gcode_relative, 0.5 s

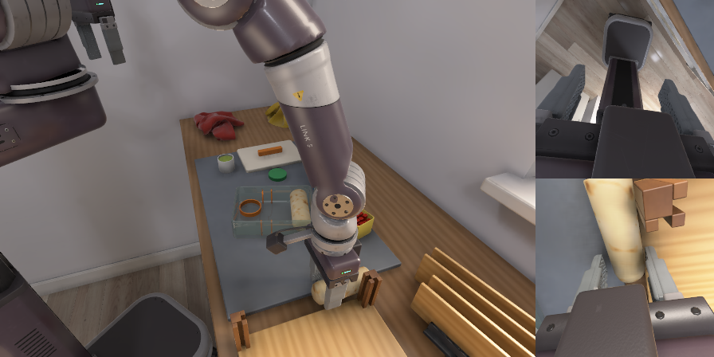R 203 -585 36, 0 0 -100, -63 -78 0, 49. L 281 54 347, 0 0 -100, 0 -100 0, 94. Base. Camera -95 -681 494, 66 47 -58, 56 -82 -3

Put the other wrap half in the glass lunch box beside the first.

T1 G91 G1 X9.8 Y-8.6 Z2.5 A0.0 B0.0 C0.8 S49.3
T2 G91 G1 X-0.4 Y0.0 Z0.1
